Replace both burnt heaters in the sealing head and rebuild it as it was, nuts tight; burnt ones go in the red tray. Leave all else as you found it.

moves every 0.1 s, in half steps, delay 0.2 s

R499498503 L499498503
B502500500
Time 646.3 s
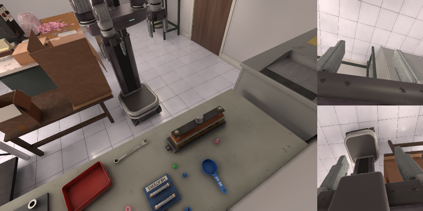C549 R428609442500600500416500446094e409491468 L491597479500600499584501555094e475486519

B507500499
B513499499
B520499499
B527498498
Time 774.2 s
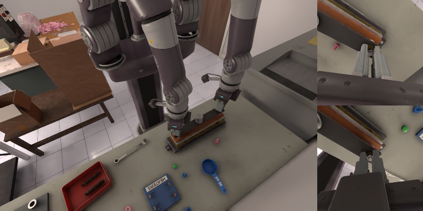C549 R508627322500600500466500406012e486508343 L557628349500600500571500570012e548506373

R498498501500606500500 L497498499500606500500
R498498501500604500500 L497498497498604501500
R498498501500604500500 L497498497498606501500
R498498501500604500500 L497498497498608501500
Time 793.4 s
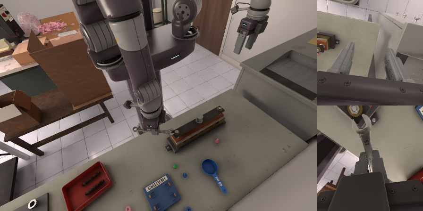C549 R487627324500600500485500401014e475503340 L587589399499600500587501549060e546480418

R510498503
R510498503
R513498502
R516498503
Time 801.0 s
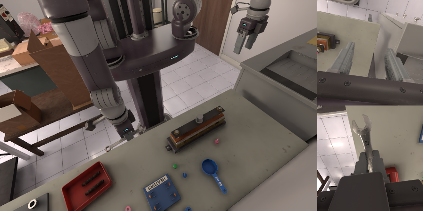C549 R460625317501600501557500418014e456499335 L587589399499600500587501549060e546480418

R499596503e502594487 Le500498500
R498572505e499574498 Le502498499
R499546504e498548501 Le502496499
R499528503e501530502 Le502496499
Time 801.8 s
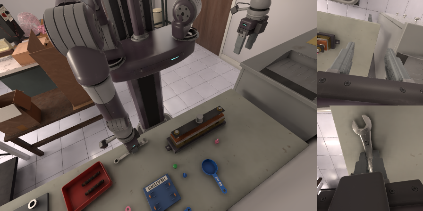C549 R459653317500600501560500420014e457528326 L587589399499600500587501549060e547479418

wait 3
R501500502
hold
R501498502
hold
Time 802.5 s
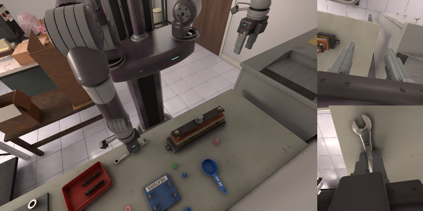C549 R459653316500600500559500420014e457528326 L587589399499600500587501549060e547479418

hold
hold
R499498503500500500517e497502510 Le502500499
hold
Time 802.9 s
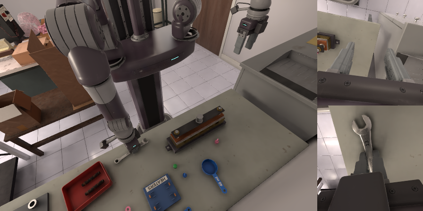C549 R460653316500600500560500420014e458528326 L587589399499600500587501549060e547479418

hold
hold
R500492500
R500480500
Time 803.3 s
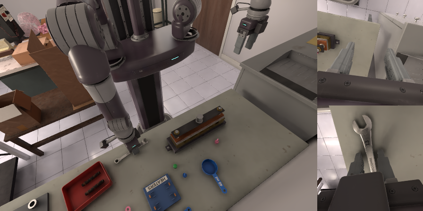C549 R459653317500600500559500420031e457528327 L587589399499600500587501549060e547479418

R498456501
R499430503
R500406500
R500392500
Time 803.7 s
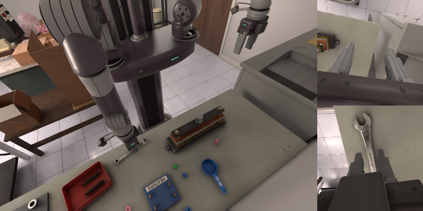C549 R459646316500600500559500420031e457523329 L587589399499600500587501549060e547479418

R498390501502500499530
R498398501
R500420500
R500448500
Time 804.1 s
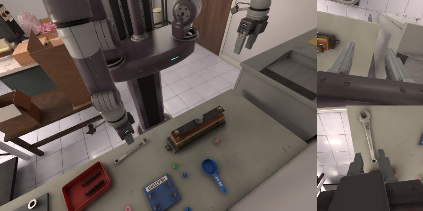C549 R459623317500600500560500420048e454504340 L587589399499600500587501549060e547479418

R498470501
hold
hold
hold
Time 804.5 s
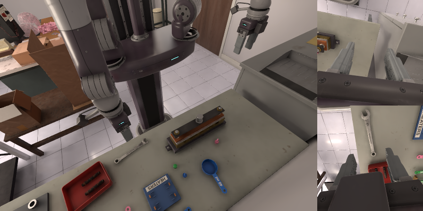C549 R459613317500600500560500420061e452495348 L587589399499600500587501549060e547479418

hold
hold
hold
hold
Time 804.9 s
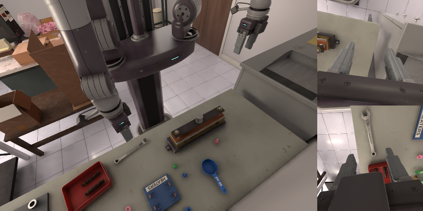C549 R459613317500600501560500420061e452495348 L587589399499600500587501549060e547479418

hold
hold
hold
hold
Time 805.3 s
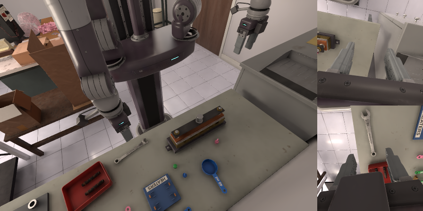C549 R459613317500600501560500420061e452495348 L587589399499600500587501549060e547479418

done
